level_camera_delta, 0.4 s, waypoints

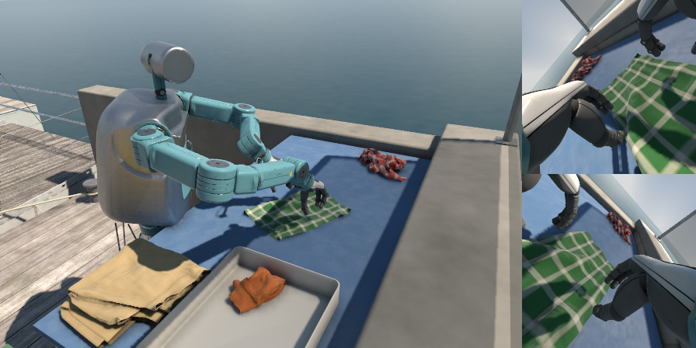R 157 679 1069, 3 100 3, 73 -4 68, 47, tips 15 16 124, 21 78 126, 4 78 125. L 59 679 1215, 4 100 2, -91 5 -41, 47, tips 15 -16 124, 21 -78 125, 4 -78 125. Base. Camera 752, -1 46 89, 100 3 0

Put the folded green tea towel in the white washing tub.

R504554507498500502501t500500500i500500500m500500500 L507554501498500502500t500500500i500500500m500500500 B500500500
